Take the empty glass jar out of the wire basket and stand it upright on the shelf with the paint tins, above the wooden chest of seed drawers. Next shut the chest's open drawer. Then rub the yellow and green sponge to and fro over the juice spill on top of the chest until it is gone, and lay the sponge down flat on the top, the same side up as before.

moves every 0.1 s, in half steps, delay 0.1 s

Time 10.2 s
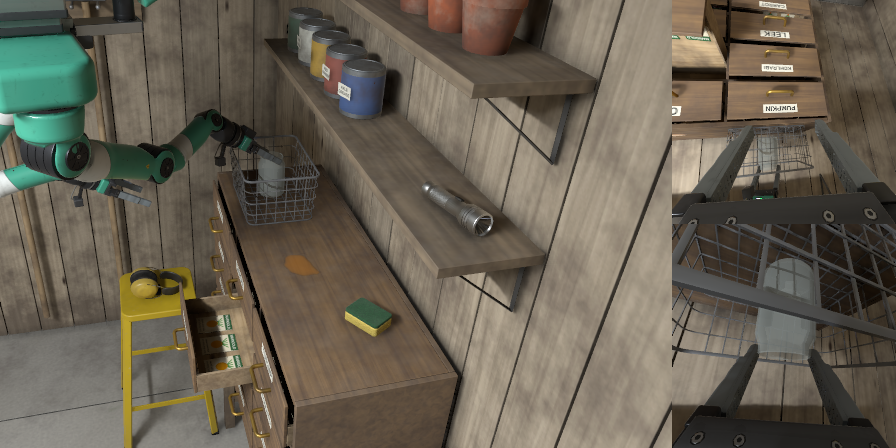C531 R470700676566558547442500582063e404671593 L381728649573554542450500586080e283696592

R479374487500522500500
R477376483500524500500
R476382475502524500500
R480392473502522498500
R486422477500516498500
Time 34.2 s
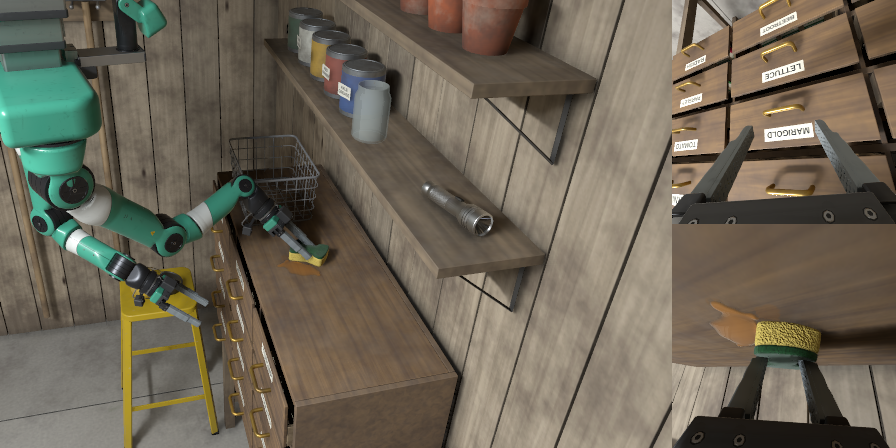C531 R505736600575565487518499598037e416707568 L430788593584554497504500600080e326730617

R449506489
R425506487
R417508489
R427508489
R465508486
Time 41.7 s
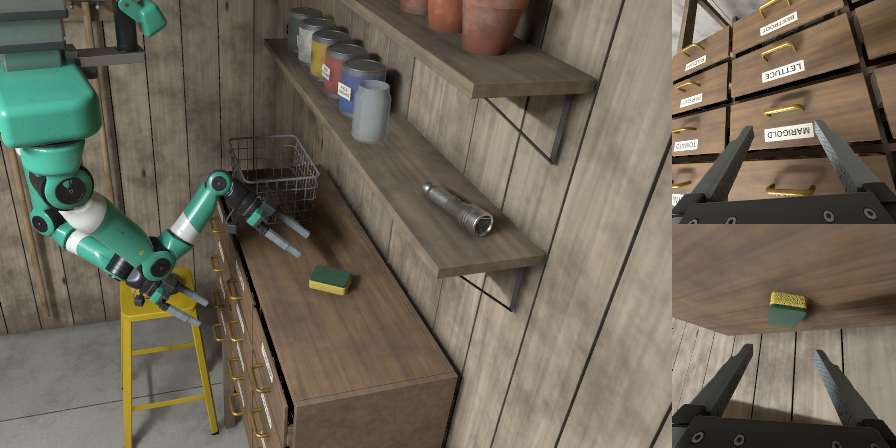C531 R498713575583555485517500598080e410717557 L430788593584554497504500600080e326730617

hold
hold
hold
hold
hold
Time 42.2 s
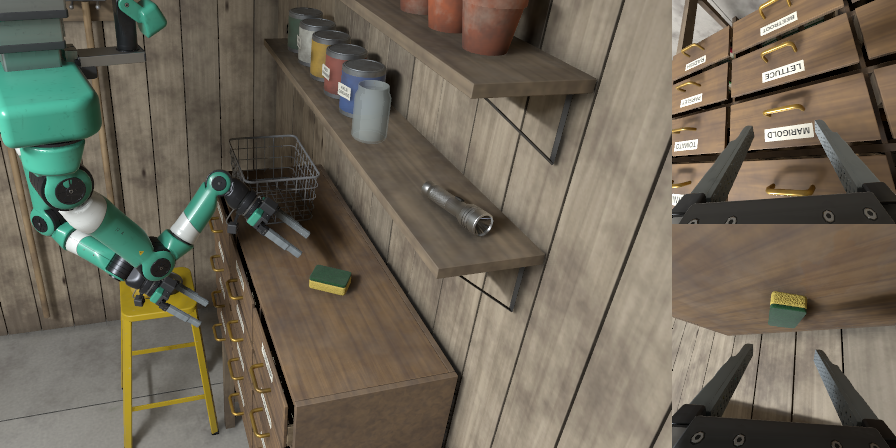C531 R498713575583555485517500598080e410717557 L430788593584554497504500600080e326730617

done
